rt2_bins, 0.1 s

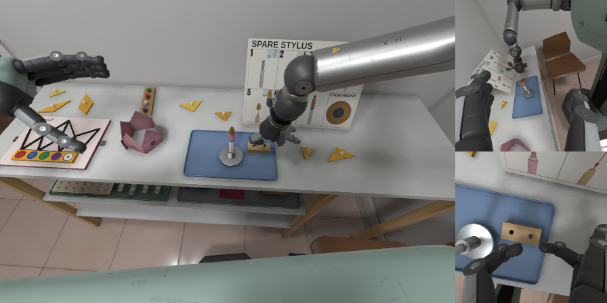R 525 -168 58, 24 2 -97, 14 -99 1, 24, tips 0 -22 129, 23 101 130, 0 20 130, -23 102 129. L 405 223 362, -4 -93 -36, -90 19 -40, 126, tips 0 76 145, 23 -74 147, 0 -74 147, -23 -74 147. Camera 125 -4 604, 56 -4 -83, -7 -100 0

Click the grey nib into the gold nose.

0 131 128 124 128 128 128 206 128 128 128 128 128 128 128 128 128 128 128 128 128 128 128 128 128 128 0 128 128 128 128 128 128 128 128 128 128 128 128
